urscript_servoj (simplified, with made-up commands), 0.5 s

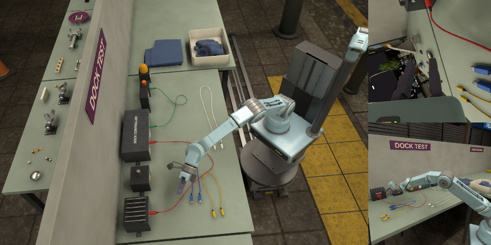R joints -8 50 -18 63 78 36 167, 861 66 112, 81 37 -46, -36 -30 -88, 27. Torso joints 388. Base. Camera 1162 559 1297, -37 -52 -77, -78 62 -5
servoj([-0.1404, 0.8724, -0.3121, 1.1079, 1.3628, 0.6315, 2.9063])
rq_move(159)
set_torso([0.388])
set_base([0.000, 0.000, 0.0000])

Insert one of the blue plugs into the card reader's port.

servoj([-0.1418, 0.8095, -0.3424, 1.1441, 0.8871, 0.9555, 2.6724])
set_base([0.000, 0.000, 0.0003])
